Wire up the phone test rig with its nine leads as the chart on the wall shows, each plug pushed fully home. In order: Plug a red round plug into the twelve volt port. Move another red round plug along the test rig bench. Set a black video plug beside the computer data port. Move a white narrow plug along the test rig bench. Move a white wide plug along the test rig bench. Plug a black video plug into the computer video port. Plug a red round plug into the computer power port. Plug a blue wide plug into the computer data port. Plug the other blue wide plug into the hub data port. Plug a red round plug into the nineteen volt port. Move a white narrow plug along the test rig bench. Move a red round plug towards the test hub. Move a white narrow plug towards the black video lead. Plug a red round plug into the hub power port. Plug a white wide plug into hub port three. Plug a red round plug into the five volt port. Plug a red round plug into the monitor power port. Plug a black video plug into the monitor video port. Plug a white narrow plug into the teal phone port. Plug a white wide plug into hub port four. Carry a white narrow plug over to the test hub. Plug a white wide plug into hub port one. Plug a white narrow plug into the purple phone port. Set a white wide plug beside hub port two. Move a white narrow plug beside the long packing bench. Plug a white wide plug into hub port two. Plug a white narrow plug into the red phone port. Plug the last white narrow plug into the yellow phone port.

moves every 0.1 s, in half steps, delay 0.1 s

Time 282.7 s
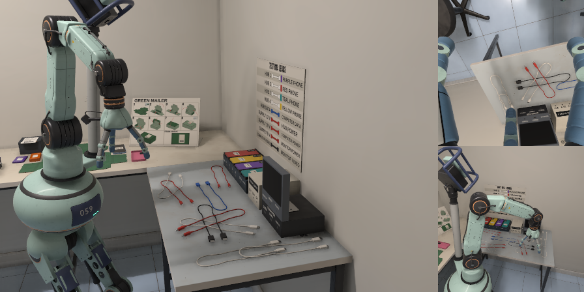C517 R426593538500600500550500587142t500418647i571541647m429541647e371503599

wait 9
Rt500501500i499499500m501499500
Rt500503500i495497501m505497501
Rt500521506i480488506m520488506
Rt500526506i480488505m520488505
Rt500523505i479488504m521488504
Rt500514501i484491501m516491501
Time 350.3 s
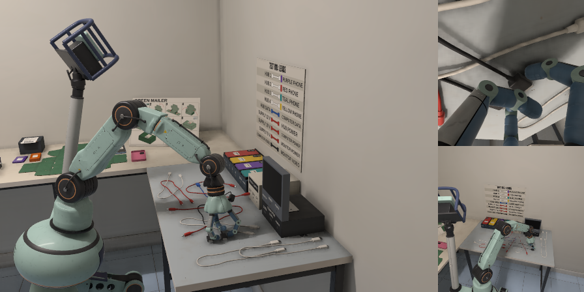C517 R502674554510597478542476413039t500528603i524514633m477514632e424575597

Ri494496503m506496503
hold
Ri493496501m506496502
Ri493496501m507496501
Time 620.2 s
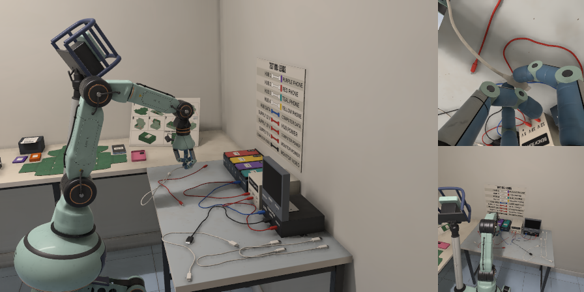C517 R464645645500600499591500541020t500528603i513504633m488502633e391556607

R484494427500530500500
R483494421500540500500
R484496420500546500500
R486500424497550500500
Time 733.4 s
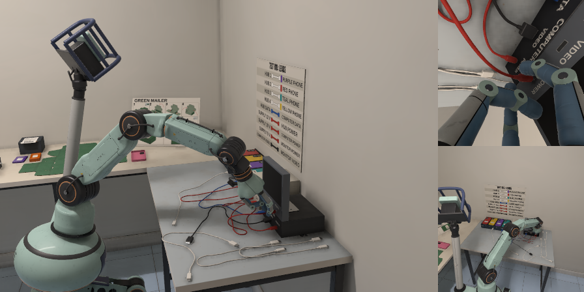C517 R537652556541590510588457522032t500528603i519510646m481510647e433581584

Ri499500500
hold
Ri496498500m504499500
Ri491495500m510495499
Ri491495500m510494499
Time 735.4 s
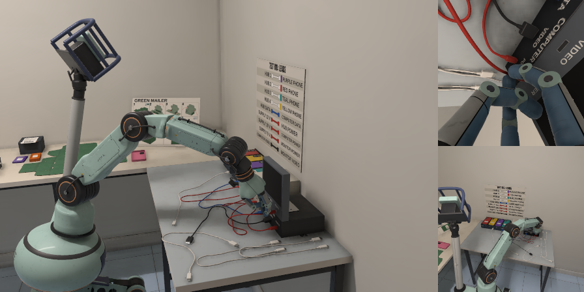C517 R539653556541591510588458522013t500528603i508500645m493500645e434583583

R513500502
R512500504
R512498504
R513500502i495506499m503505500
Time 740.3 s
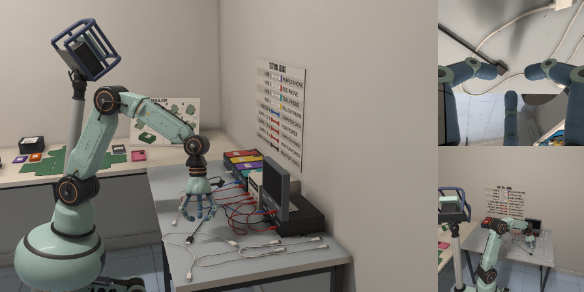C517 R481657550500597474496474403037t500473633i523513633m477513633e409562597

R455512495503532502500
R477506498502514501500
hold
hold
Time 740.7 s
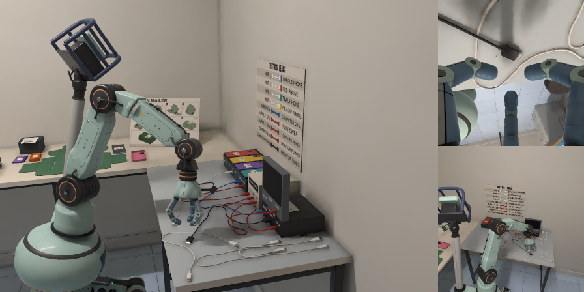C517 R473659550494597477476476406037t500473633i523513633m477513633e406561597

hold
Rt500511503
Rt500510504
Rt500517496
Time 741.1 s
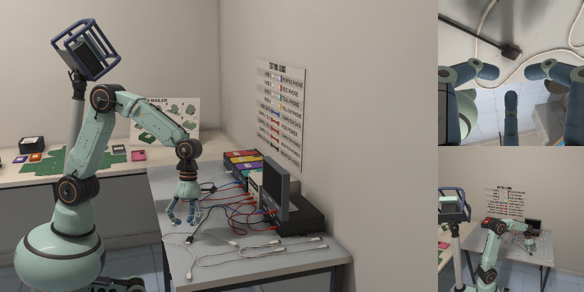C517 R473659550494597477476476406032t500481636i523513633m477513633e406561597

Rt500519491
Rt500519490
Rt500517488
Rt500516487
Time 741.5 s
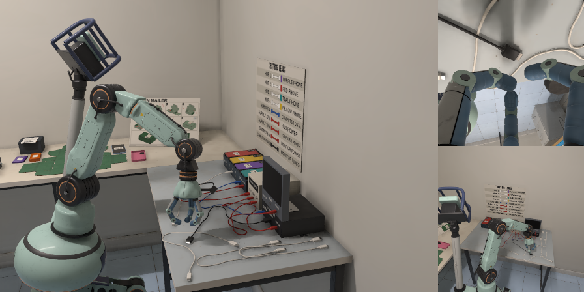C517 R473659550494597477476476406022t500504625i523513633m477513633e406561597

Rt500515486
Rt500513486
Rt500512486
Rt500510488
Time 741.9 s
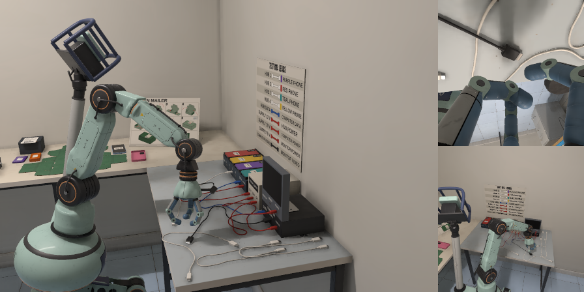C517 R473659550494597477476476406034t500522606i523513633m477513633e406561597

Rt500506493
R500502500
R504510501t500501501
R508520503
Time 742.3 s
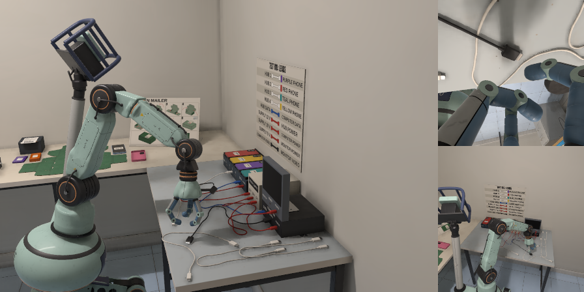C517 R473660550494597477476476406038t500528600i523513633m477513633e407561597

R509534504500502503500t500501502
R509546504500504503500
R509548501t500500501
R506546502498502499500
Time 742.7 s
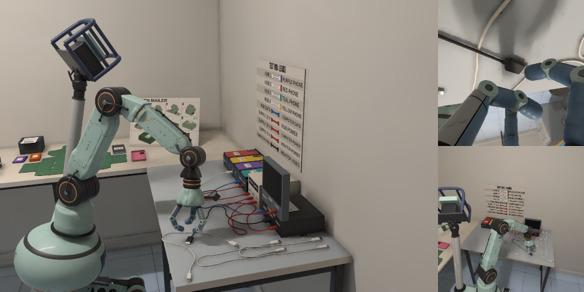C517 R475669550492597477475476406038t500529602i523513633m477513633e412564595

R503536502
R500526500
R498514499
R500510500
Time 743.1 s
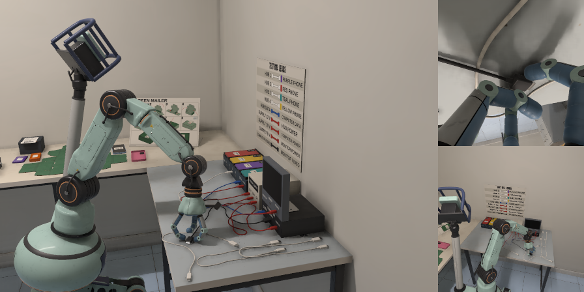C517 R476675550493597476474475407038t500528602i523513632m477513633e415566595

hold
R500506500
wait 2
R499500502
R499496502
hold
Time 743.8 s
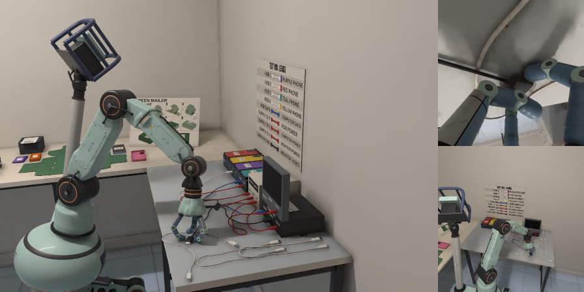C517 R476675551493597476474475407038t500528602i523514632m477514633e415566595

hold
hold
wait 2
R498500499
R498500499501500498500
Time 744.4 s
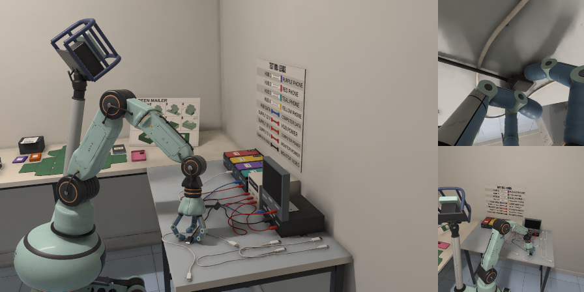C517 R476674551493597476474475407038t500528602i523514633m477514633e414565595

hold
hold
R500498500i494496502m506496502
hold
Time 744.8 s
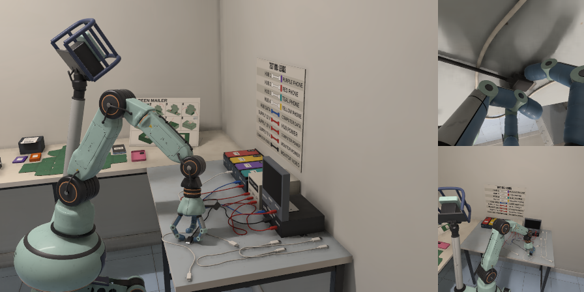C517 R475674550494597477474476407038t500528602i523513633m477513633e414565595

Ri493496502m507496502
Ri493496500m507496500
R500502500i493496501m507496501
Ri493496500m508495500
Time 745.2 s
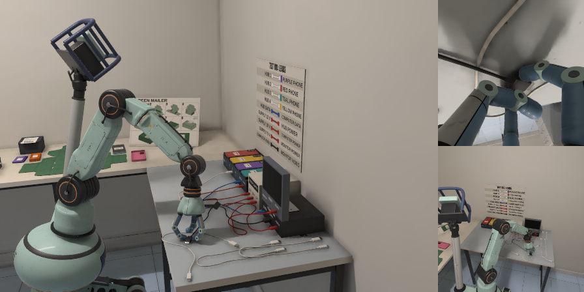C517 R475674550494597477474476407028t500528602i516509635m484509635e414565595

Ri491496499m509496499
hold
Ri491497497
Rt500500498
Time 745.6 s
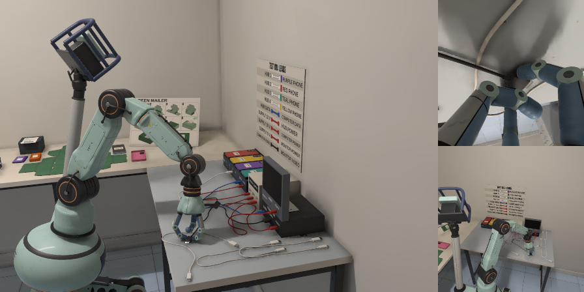C517 R475673550494597477474476407026t500528601i516508638m484508638e414565595

hold
Rm509497496
R500508500
R500496500i491497496
R500482500t500500501
R500468500t500500502
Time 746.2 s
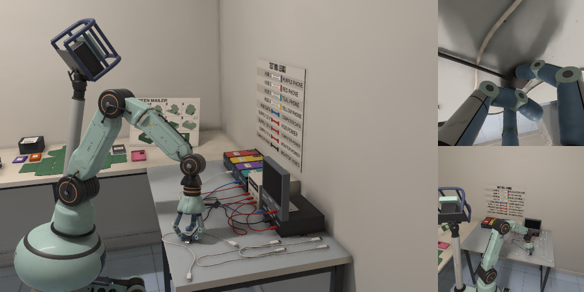C517 R475671550494597477474476407026t500528601i516506638m484507638e413564595

R499462502i491499497
R500468500m509499497
R500478500t500500498
R500488500t500499497
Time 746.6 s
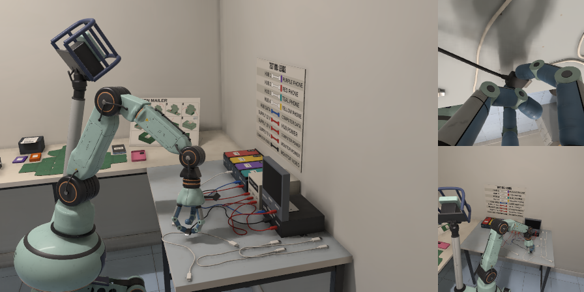C517 R475665550494597477474476407025t500528602i515506638m484507638e410563596

R500496500
hold
hold
R502482501500488500500
R508464503500474500500
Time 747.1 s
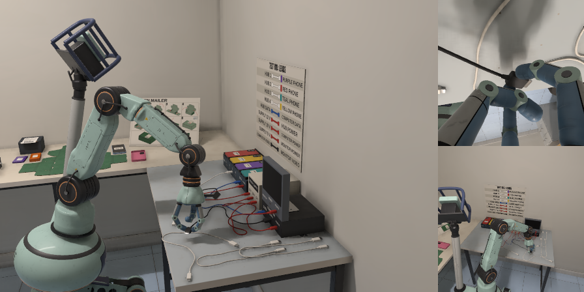C517 R475664550494597477475476406025t500527599i516506638m484506638e409562597

R530456507500456500500
R555460510500442500500
R569470510500432500500
R569480510500428500500
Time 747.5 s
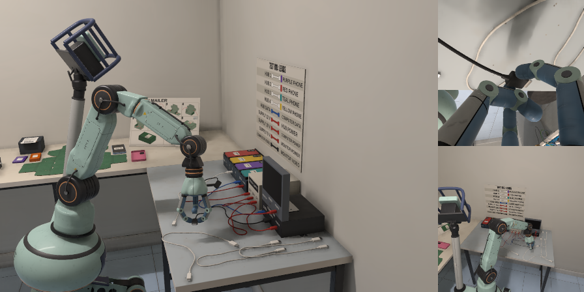C517 R484655552502597476510476403025t500527599i516506638m484506638e409562597

R567486509500426500500
R567488509501426498500
R567488509501424498500
R567486509501424498500
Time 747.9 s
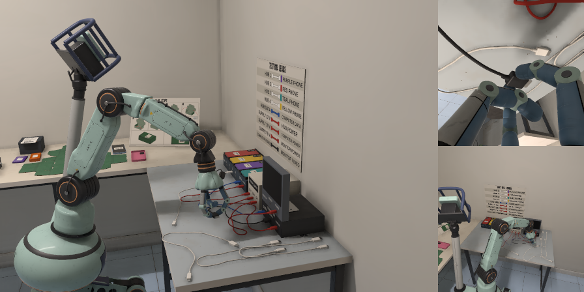C517 R499652554514597481560476423025t500527599i516506638m484506638e414565595

R567486509501424498500
R567488509498424499500
R569488507498426499500
R573488508501426498500
